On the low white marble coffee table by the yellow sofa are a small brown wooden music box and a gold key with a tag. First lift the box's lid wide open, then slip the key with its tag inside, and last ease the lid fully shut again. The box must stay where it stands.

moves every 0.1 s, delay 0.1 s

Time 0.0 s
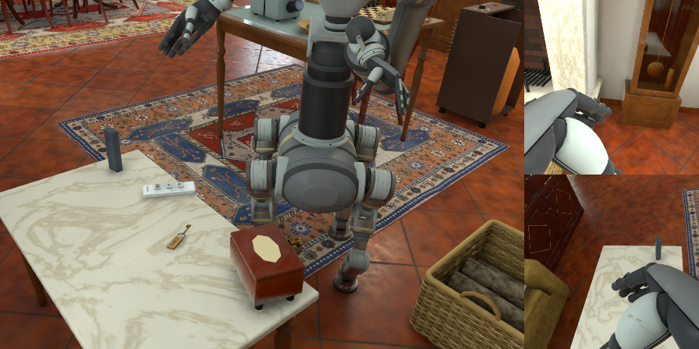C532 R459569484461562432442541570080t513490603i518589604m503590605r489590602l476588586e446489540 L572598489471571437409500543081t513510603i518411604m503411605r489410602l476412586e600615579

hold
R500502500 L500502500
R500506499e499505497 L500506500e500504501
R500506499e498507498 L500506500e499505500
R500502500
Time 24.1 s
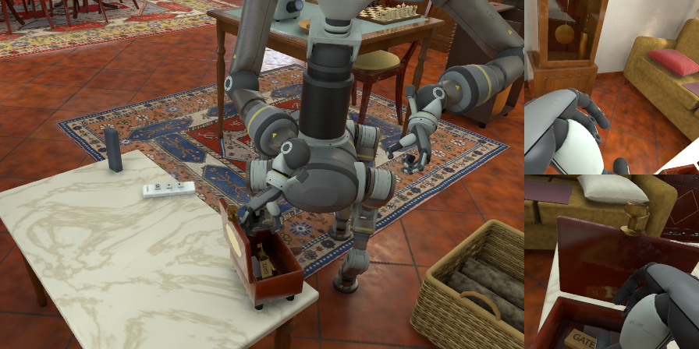C532 R509663452519587454403508476021t514516590i514563591m506537562r492535554l482532548e493614548 L581626468423557472458487590023t514485591i514436591m505463562r492466556l482468550e670585542

R480451520494476494500l500500501e437481533
R478452519494475494500e435471529
R476454515494475494500r500499501e435461523
R471457507494475494500l500501501e436451515
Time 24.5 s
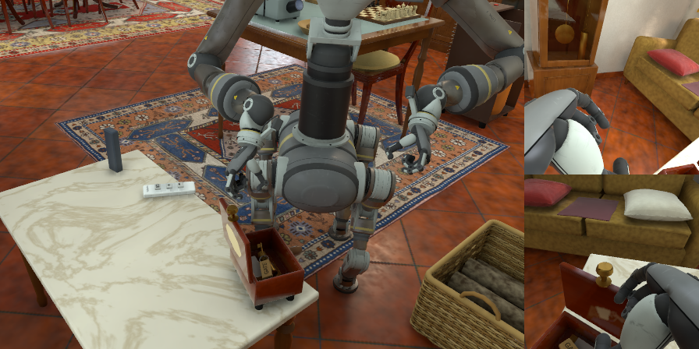C532 R501642460542580457419512443023t513514590i513564591m506537562r492534555l482532549e466606561 L580626468423557472458487590023t514485591i514436591m505463562r492466556l482468550e670585542

R466462498494476494500e441444505
R464475485495479494500
R465491474496482495500
R474505470496486496500
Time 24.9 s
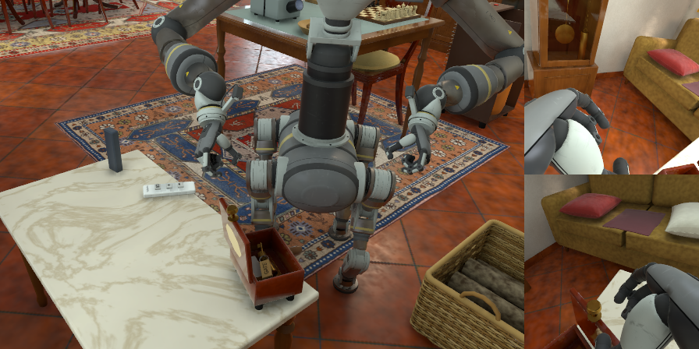C532 R488629458560573469443512418023t513514590i513564591m506537562r492533556l482533550e442585563 L580626468423557472458487590023t514485591i514436591m505463562r492466556l482468550e670585542

R485514473497490497500
R498518482498495498500
R506517490499498499500
R506512496
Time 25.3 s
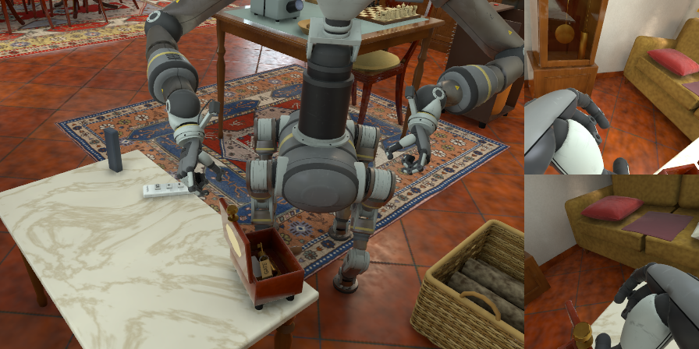C532 R483635449567570474455511412023t513514590i513564591m506537562r492533556l482533550e440580553 L580626468423558472458487590023t514485591i514436591m505463562r492466556l482468550e670585542

hold
hold
hold
R508508497
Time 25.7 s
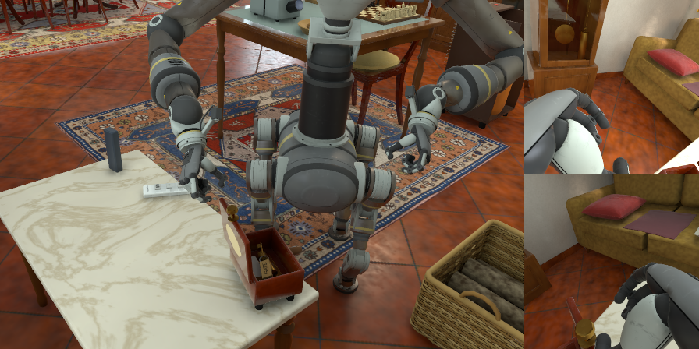C532 R484636448567570474455511411023t513514590i513564591m506537562r492533556l482533550e442582552 L580626468423557472458487590023t514485591i514436591m505463562r492466556l482468550e670585542

R515516495
R517517495
R513514495t500501500i500499500
R511512495
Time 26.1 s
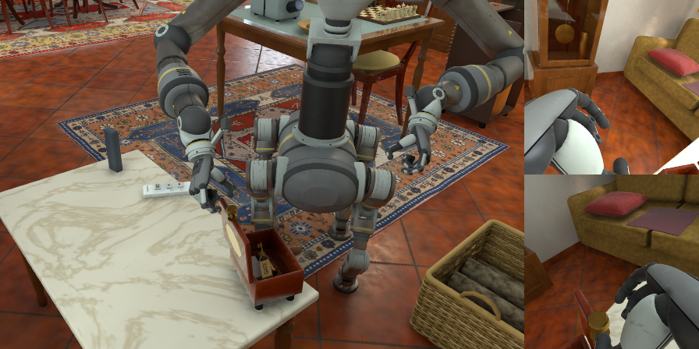C532 R490642446567570474455511411023t513514590i513564591m506537562r492533556l482533550e446587550 L580626468423558472458487590023t514485591i514436591m505463562r492466556l482468550e670585542

R509509496t500503500i500497500m500500499r500501499l500500499
R505505498t500501500i500499500m499500500r500501500l501500500
hold
Rt500502500i500497500r500500499
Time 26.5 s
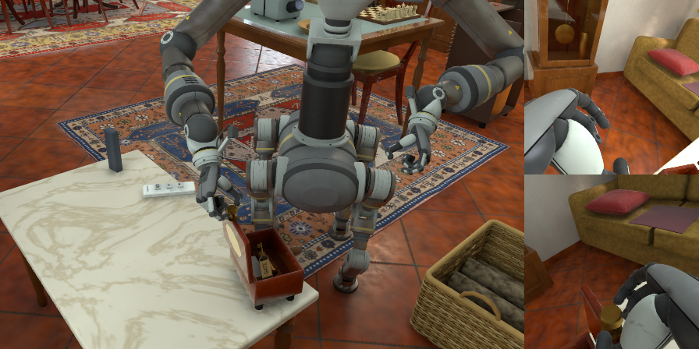C532 R493646445567570474455511411020t513516590i514562591m505537562r492534555l482533550e450590548 L580626468423558472458487590023t514485591i514436591m505463562r492466556l482468550e670585542

Rt500500501i500499500r500499500
Rt500503500i500496500
Rt501504500i501495500r500500501
Rt501505500
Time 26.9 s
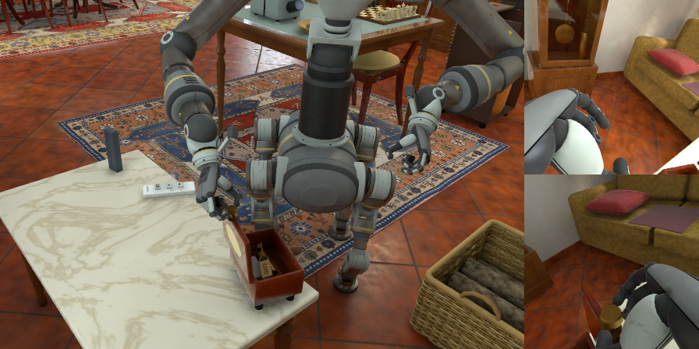C532 R493646445567570474455511411018t513518591i514559591m505537562r492533555l483533550e450590548 L580626468423558472458487590023t514485591i514436591m505463562r492466556l482468550e670585542

hold
Rt500503500i499500500
Rt500500499
Ri500497499r500500499
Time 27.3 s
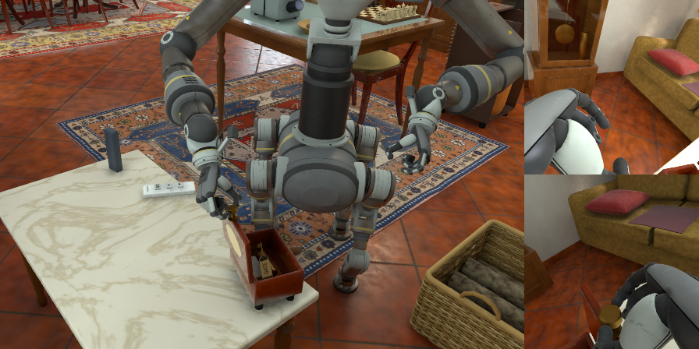C532 R493646445567570474455511411012t514522591i515557591m505537562r492534556l483533550e450590548 L580626468423558472458487590023t514485591i514436591m505463562r492466556l482468550e670585542

Rt500501499i501495499m501500497r500500497l500500498
Rt500501500i501497499
Rt500502500i500496499l500500498
Rt500502499m500500497r500500498l500500498
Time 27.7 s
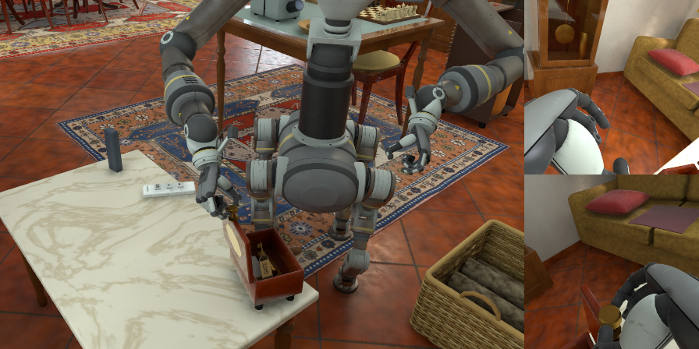C532 R493645445567570474455511411012t514522590i515555591m506537560r492534553l482533548e450590548 L580626468423558472458487590023t514485591i514436591m505463562r492466556l482468550e670585542

Rt500503499i500496499r500500498l500500498
hold
Rm500500498r500501498l500501498
R501500500
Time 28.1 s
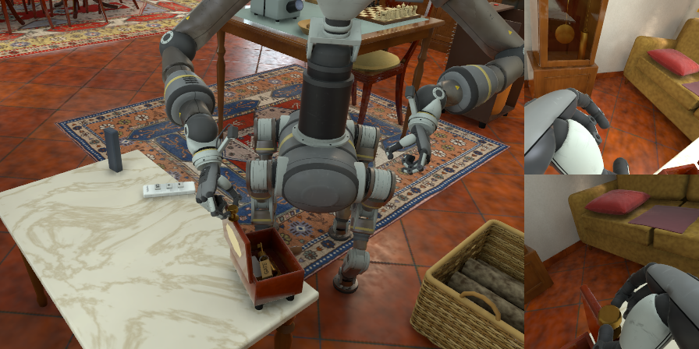C532 R493645445567570474455511411011t514522590i515555591m505537557r492534551l482533546e450590548 L580626468423558472458487590023t514485591i514436591m505463562r492466556l482468550e670585542

R506499502498500503500
R512499505495500507500
R517499507493500510500
R519499507493500511500
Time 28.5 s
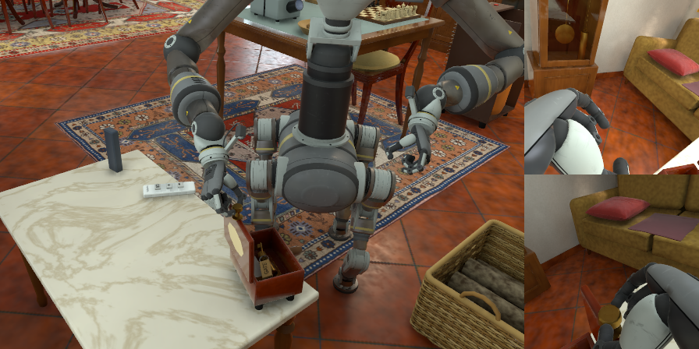C532 R496645446562573471454503411010t514523590i514555591m505537556r492535550l482534545e452593551 L580626468423558472458487590023t514485591i514436591m505463562r492466556l482468550e670585542

R522501508492500513500
R524502509490500515500i501496499r499501499
R524504510490499515500e530523518
R524506510490499515500e531520517
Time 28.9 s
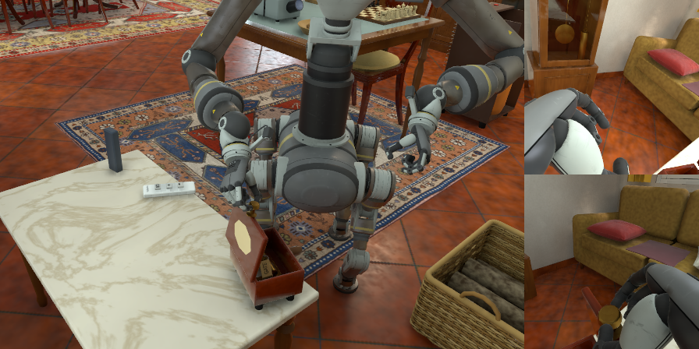C532 R505646450547579461456483412010t514523590i515555592m505537556r492535550l482534545e462604559 L580626468423558472458487590023t514485591i514436591m505463562r492466556l482468550e670585542

R524508509490499515500
R524510509490499515500t500501499i500497499
R522512509490498516500t500500499m500500501r500499501l500500501
R521513508490498516500i500498499m500500502r500499502
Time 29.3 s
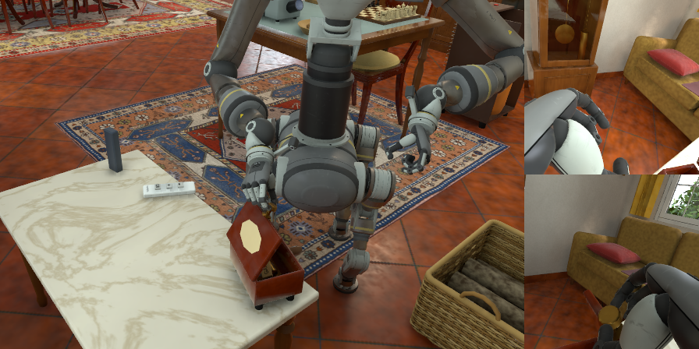C532 R514649454530581450464461415010t514523591i515555592m505537556r491535549l482534545e477612567 L580626468423558472458487590023t514485591i514436591m505463562r492466556l482468550e670585542

R520515508491498516500m500500503l500499502
R518516508491498515500t500502499i500497499r500500502e545509515
R515516506492498513500t501504498i501495498m500500499r500501500l501500500e539506511
R512515505494498512500t500505498i501494498m500500497r500501498l501501498e533503507
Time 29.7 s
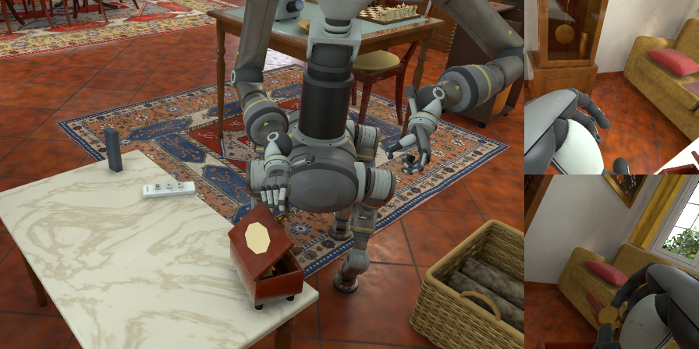C532 R522656457513578439478442421011t514522590i515555592m505537558r491534552l482533547e496618574 L580626468423558472458487590023t514485591i514436591m505463562r492466556l482468550e670585542

R511515505494498512500e523502503
R512517505494498513500t500503499i501496499m500500498r500500498e502500495
R512519505493498514500t500501499i501497499l500500499e485500487
R509518504492497513500m500500501e483499484
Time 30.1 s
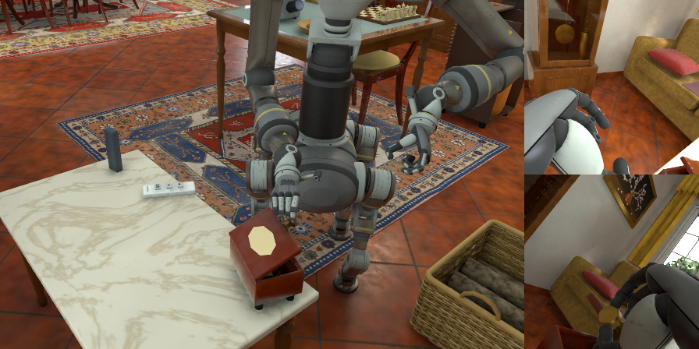C532 R527663459501574433492433426010t514523591i515555592m505537555r492535549l482534545e505619575 L581626468423558472458487590023t514485591i514436591m505463562r492466556l482468550e670585542

R508518503494497512500i500497499r500500501l500500501e489500484
R506515502495497511500t500500499i500498499m500500502r500500502l500499502e494500485
R505514502495497510500m500500502
R503512502496498508500m500500503r500499502l500499502
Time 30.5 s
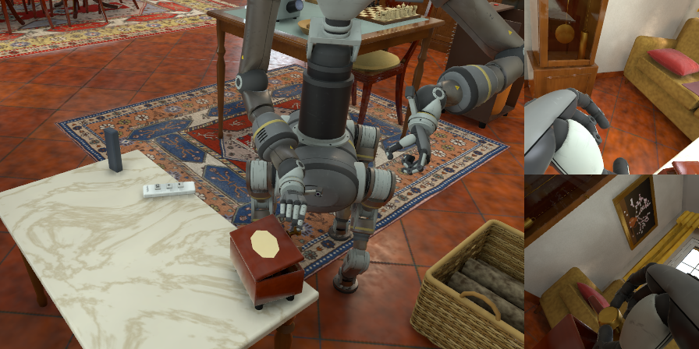C532 R529669460493567426505426432011t514522591i515555592m505537556r492535550l482534545e499618568 L580626468423558472458487590023t514485591i514436591m505463562r492466556l482468550e670585542

R502511501498499506500t500502499i500497499
R502509501498499505500m500500501
R501506501498499504500m500500499l501500500
R501504500499499503500r500501499l501501499
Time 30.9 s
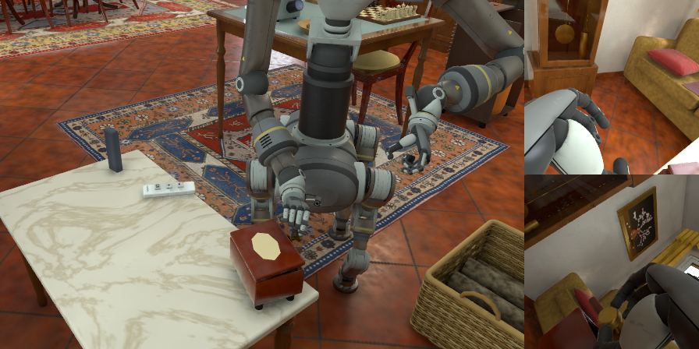C532 R531674460488562423515424437011t514522590i514555592m505537559r492534552l482533547e500618564 L580626468423558472458487590023t514485591i514436591m505463562r492466556l482468550e670585542

R500504500499500503500
R500503500
R500503500500500501500
R500502500500500501500t500501499
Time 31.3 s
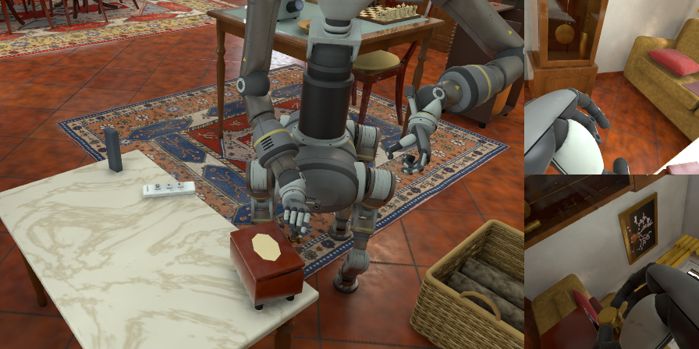C532 R531676460486560422518424438011t514522590i514555592m505537558r492535551l482534546e500618562 L580626468423558472458487590023t514485591i514436591m505463562r492466556l482468550e670585542

R500502500499500501500i501498499m500500501r500499501l500499501
R500502500499499501500t500500499
R500502500500499501500i500498499m500500502r500499502
R500501500500500501500t500501500i500497499r500500501l500500501
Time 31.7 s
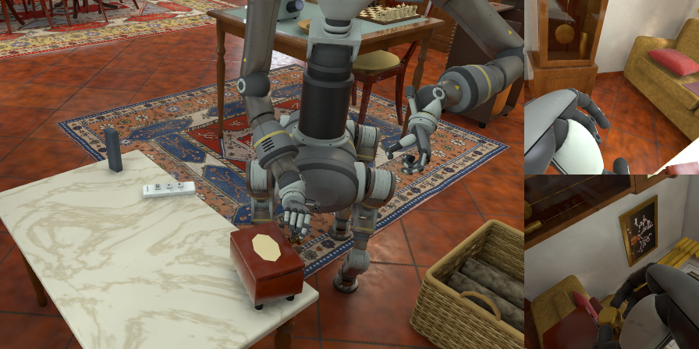C532 R531677460485559421520423439011t515522590i515555592m505537559r492534552l482533547e501618561 L580626468423558472458487590023t514485591i514436591m505463562r492466556l482468550e670585542

R500502500500500501500t500502500m499500500
R500502500499500501500m500500499r500501499l500500499
R500502500499500501500m500500498
R500502500500500501500r500500498
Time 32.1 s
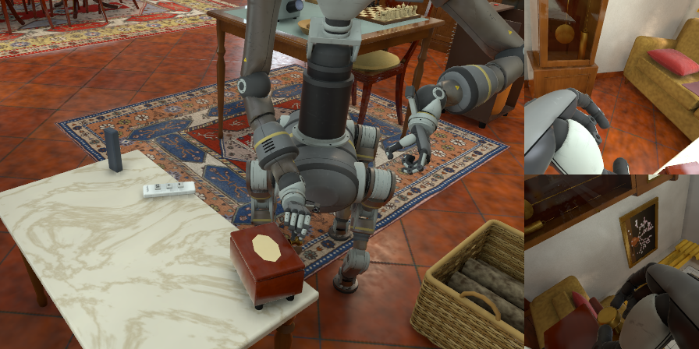C532 R531677460484559420521423439011t515522591i514555592m505537559r492534552l482533547e501618560 L580626468423558472458487590023t514485591i514436591m505463562r492466556l482468550e670585542

R500501499500500501500
R500501499499500502500l500501500
R500501500
R500502500500499501500t499501499i500498499m500500501r500500501
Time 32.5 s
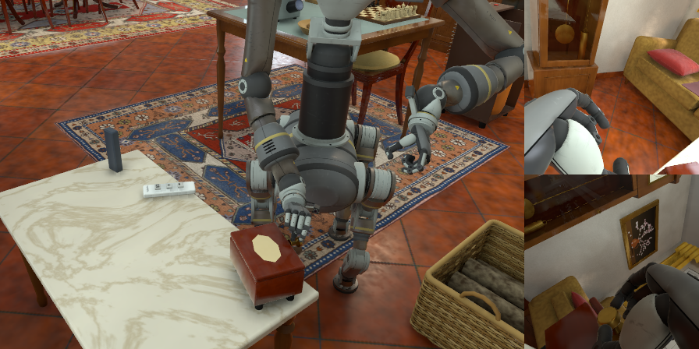C532 R531678460483558420523423440011t515522591i514555592m505536558r492534551l482533546e502618559 L580626468423558472458487590023t514485591i514436591m505463562r492466556l482468550e670585542

R500502499500499501500t499500499l501500501
R500503500499500501500m500500502r500500502
R500503500499500501500
Rt500502500i501496499
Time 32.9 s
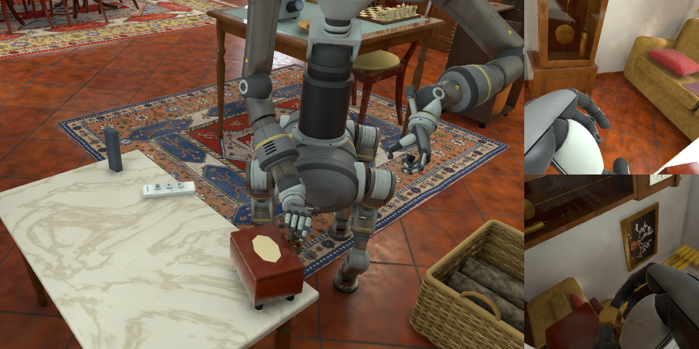C532 R531679460483556419524423441011t514522590i514555592m505536559r492534552l482534547e502618558 L580626468423557472458487590023t514485591i514436591m505463562r492466556l482468550e670585542

Rt501504499i501494498m500500498r500500499l500500499
Rt501505499i501493498r500500498l500500498
Rm500500497
Rt500503499i501495498
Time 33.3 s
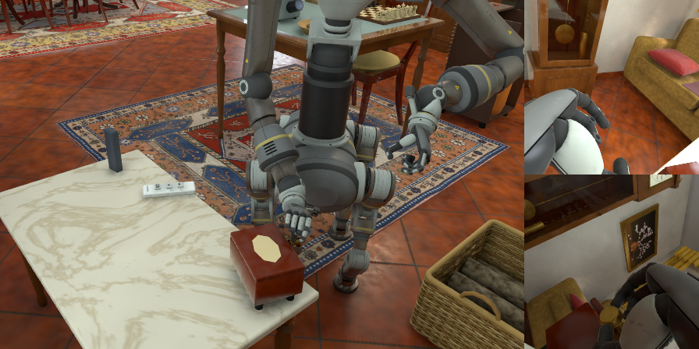C532 R531679460483556419525423441010t514523590i514555592m505536558r492534551l482534546e502618558 L580626468423558472458487590023t514485591i514436591m505463562r492466556l482468550e670585542

Rt500501499i500498499m500500501r500500501l500500501
Rt500499500i500501500
hold
Rt500498500i500501500
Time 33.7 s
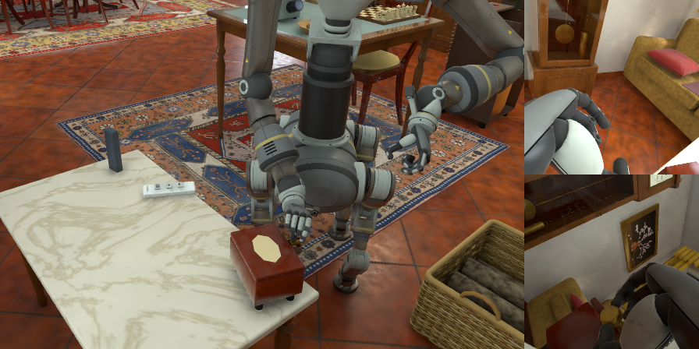C532 R531679460483556419525423441011t514523590i514556592m505536558r492534552l482534547e502618558 L580626468423558472458487590023t514485591i514436591m505463562r492466556l482468550e670585542

R500501500t500498500i500501500
Rt500496500i500503500
Rt499495500i499507499m500500501r500500501l500500501
Ri499507499m500500503r500500502
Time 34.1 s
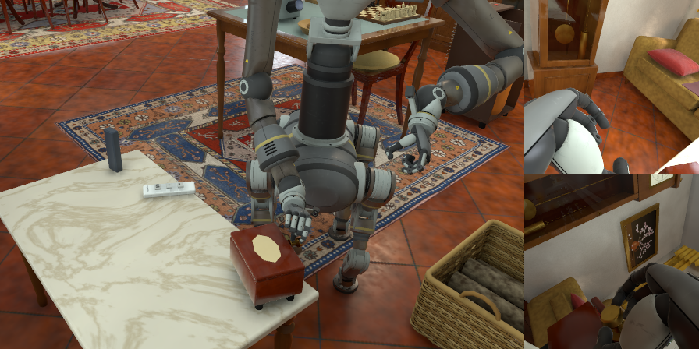C532 R531679460483557419525423441016t514519590i514559592m505536558r492534552l482534547e502618558 L580626468423558472458487590023t514485591i514436591m505463562r492466556l482468550e670585542

Rt500498500i500503499l500499502
R500498502t500498500i500501500r500500502l500499502
R502491510t500495500i500503500m500500501
R504482518t499495500i499504500m500500501
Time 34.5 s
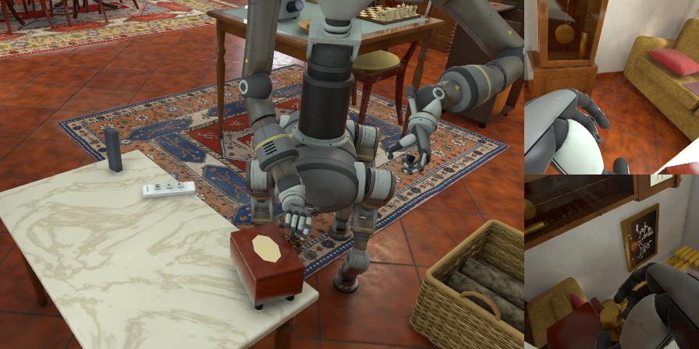C532 R531678461483557419525423441022t513516590i514564591m505536561r492534554l482533549e502618558 L580626468423558472458487590023t514485591i514436591m505463562r492466556l482468550e670585542

R505470519r500500501
R504462516t500498500e493499540
R503460514e497498538
R502462512
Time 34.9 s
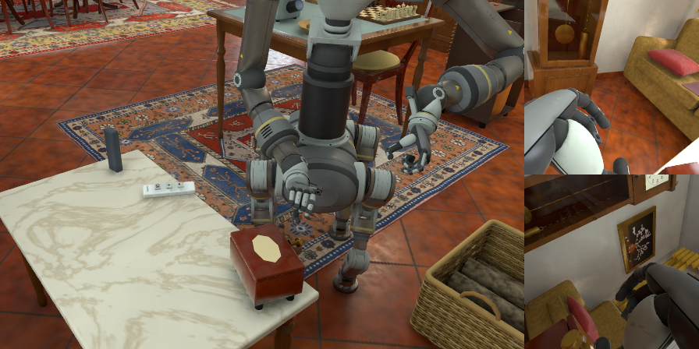C532 R533665469483557420525423440028t513511590i513568591m505536562r492534555l482533550e498618573 L580626468423557472458487590023t514485591i514436591m505463562r492466556l482468550e670585542

R502466510e495496523
R502471509e495496517
R502476508
R502481506
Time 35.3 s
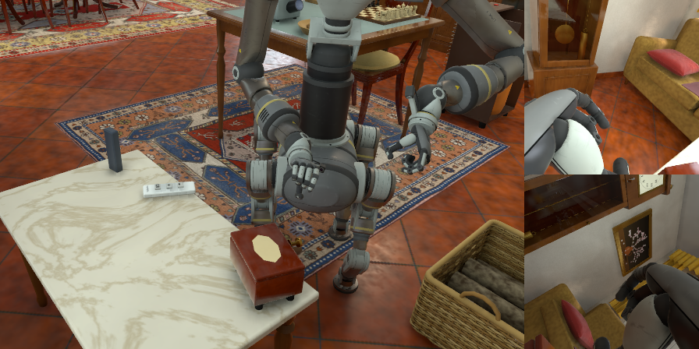C532 R534651473483557420525423441028t513511590i513568591m505536562r492534555l482533550e496617585 L580626468423557472458487590023t514485591i514436591m505463562r492466556l482468550e670585542

R501489503
R500496501
hold
hold
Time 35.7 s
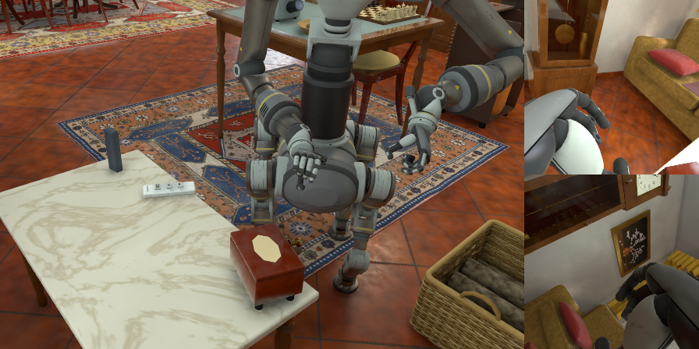C532 R534647474483557419525423441028t513511590i513568591m505536562r492534555l482533550e497616589 L580626468423558472458487590023t514485591i514436591m505463562r492466556l482468550e670585542

hold
hold
hold
hold
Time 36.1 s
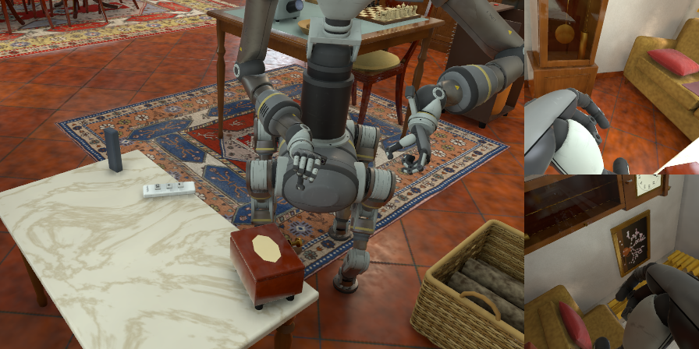C532 R534647474483557419525423441028t513511590i513568591m505536562r492534555l482533550e497616589 L580626468423558472458487590023t514485591i514436591m505463562r492466556l482468550e670585542

hold
hold
hold
hold
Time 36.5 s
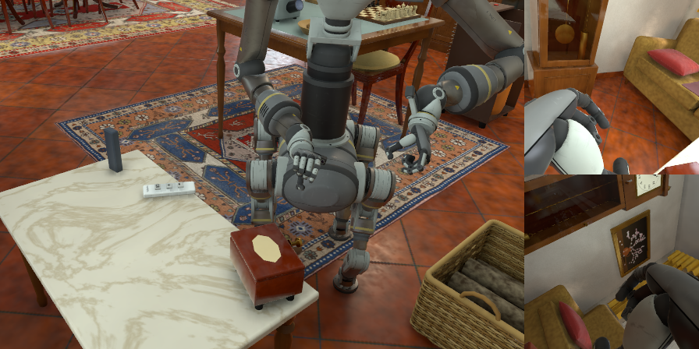C532 R534647474483557419525423441028t513511590i513568591m505536562r492534555l482533550e497616588 L580626468423558472458487590023t514485591i514436591m505463562r492466556l482468550e670585542

hold
hold
hold
hold
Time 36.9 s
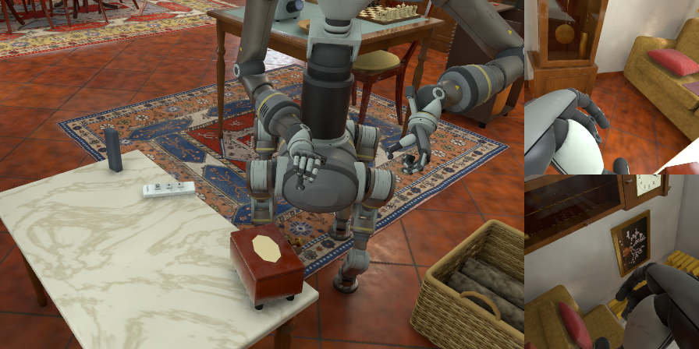C532 R534647474483557419525423441028t513511590i513568591m505536562r492534555l482533550e497616588 L580626468423558472458487590023t514485591i514436591m505463562r492466556l482468550e670585542

done
